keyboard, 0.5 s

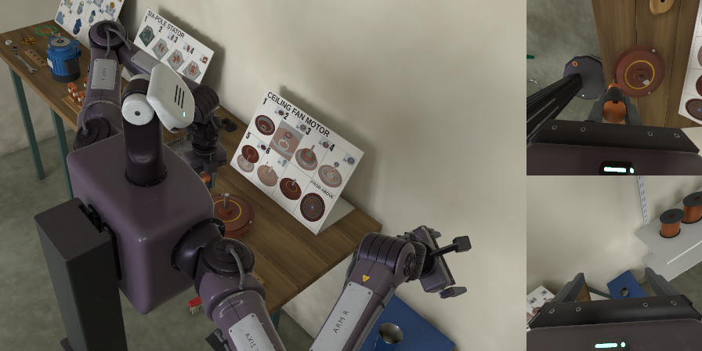R 448 840 702, 68 57 46, 32 33 -89, 110. L -73 1060 1115, 2 100 -4, 86 0 51, 31. Base. Camera 1266, 6 67 74, 100 -9 0

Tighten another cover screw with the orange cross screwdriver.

L> a2 e58 x10
